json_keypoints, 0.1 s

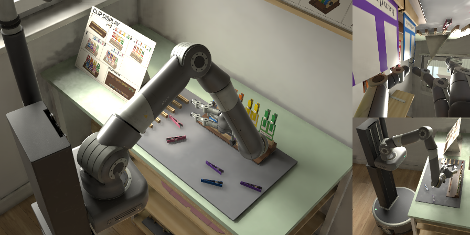R 610 184 153, 16 98 -14, -98 17 7, 6, tips 0 -17 176, 30 94 177, 0 12 177, -30 94 176. Base. Camera -231 -852 1361, 38 61 -69, 84 -54 0
{"arm": {"points": [590.5, 66.8, 169.8, 622.8, 181.7, 151.8, 597.4, 186.2, 153.6], "thumb": [0.0, -17.0, 175.5], "index": [30.3, 94.1, 177.0], "middle": [0.0, 12.1, 177.5], "ring": [-30.3, 93.7, 176.3]}, "base": [0.0, 0.0, 0.000]}

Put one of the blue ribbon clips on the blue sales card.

{"arm": {"points": [590.5, 66.6, 169.9, 623.8, 181.3, 151.9, 596.5, 186.2, 153.8], "thumb": [0.0, -19.0, 175.5], "index": [30.3, 94.2, 176.9], "middle": [0.0, 13.1, 177.5], "ring": [-30.3, 93.8, 176.2]}, "base": [0.1, 0.0, 0.000]}
